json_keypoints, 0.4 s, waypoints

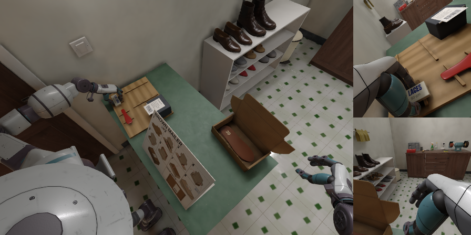R 778 -251 1029, 12 56 -82, 99 -9 8, 50, tips 21 23 153, 30 93 154, 6 93 154. L 343 744 836, 1 1 -100, -100 6 -1, 35, tips 22 -28 153, 30 -82 155, 5 -84 155. Base. Camera 306 -97 1735, 26 44 -86, 79 -61 -7
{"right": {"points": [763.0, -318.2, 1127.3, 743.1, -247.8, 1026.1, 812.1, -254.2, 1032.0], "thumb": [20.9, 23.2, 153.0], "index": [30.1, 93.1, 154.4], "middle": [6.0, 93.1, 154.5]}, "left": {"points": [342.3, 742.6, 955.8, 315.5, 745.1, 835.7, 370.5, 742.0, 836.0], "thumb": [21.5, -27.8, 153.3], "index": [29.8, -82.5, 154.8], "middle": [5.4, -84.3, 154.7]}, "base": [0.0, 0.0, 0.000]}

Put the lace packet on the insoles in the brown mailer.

{"right": {"points": [763.2, -318.2, 1127.1, 743.7, -247.7, 1025.9, 812.0, -254.1, 1031.7], "thumb": [21.0, 23.0, 153.1], "index": [30.0, 92.5, 154.3], "middle": [6.0, 92.9, 153.8]}, "left": {"points": [347.7, 735.5, 1041.3, 328.1, 737.6, 921.2, 368.6, 735.3, 921.4], "thumb": [22.2, -39.2, 151.4], "index": [29.7, -73.8, 152.7], "middle": [5.5, -79.9, 153.6]}, "base": [0.0, -0.1, 0.000]}
